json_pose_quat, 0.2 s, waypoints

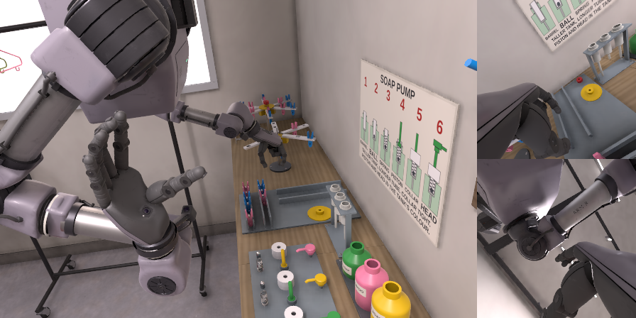R 70 -301 586, 60 -29 75, -75 12 65, 96, tips 15 -12 123, 26 105 124, 5 106 125, -16 106 122, -40 102 103. L 277 408 175, 0 1 -100, -100 -2 0, 29, tips 15 -16 124, 23 -76 126, 5 -43 74, -11 -40 66, -27 -38 59. Base. Camera 177 -692 747, -2 90 -44, 99 -5 -14
{"right": {"position": [0.070, -0.301, 0.586], "rotation": [0.733, 0.320, 0.157, 0.580], "gripper": 0.096, "thumb": [0.015, -0.012, 0.123], "index": [0.026, 0.105, 0.124], "middle": [0.005, 0.106, 0.125], "ring": [-0.016, 0.106, 0.122], "little": [-0.040, 0.102, 0.103]}, "left": {"position": [0.277, 0.408, 0.175], "rotation": [0.004, -0.713, 0.701, 0.002], "gripper": 0.029, "thumb": [0.015, -0.016, 0.124], "index": [0.023, -0.076, 0.126], "middle": [0.005, -0.043, 0.074], "ring": [-0.011, -0.040, 0.066], "little": [-0.027, -0.038, 0.059]}, "base": [0.000, 0.000, 0.000]}

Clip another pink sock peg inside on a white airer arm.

{"right": {"rotation": [0.733, 0.319, 0.158, 0.580]}, "left": {"position": [0.240, 0.366, 0.158], "rotation": [0.004, -0.734, 0.679, 0.002], "thumb": [0.016, -0.016, 0.124], "ring": [-0.012, -0.041, 0.065]}}
